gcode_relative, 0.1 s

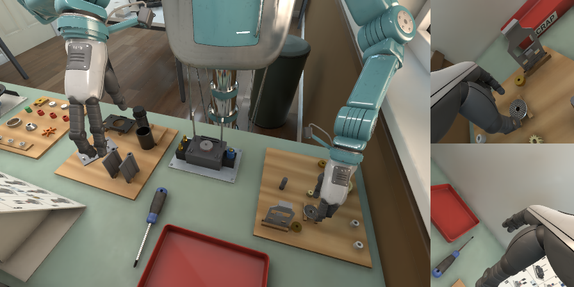R 531 -199 305, 0 0 -100, 100 0 0, 96, tips 15 -12 123, 21 106 124, 4 106 125. L 541 250 61, 0 0 -100, -97 23 0, 32, tips 15 -14 124, 15 -79 125, 6 -44 74. Base. Camera 801 0 567, -67 -3 -74, -5 100 1

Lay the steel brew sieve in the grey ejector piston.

T2 G91 G1 X0.0 Y0.3 Z-2.2 A0.0 B0.0 C0.0 S32.4
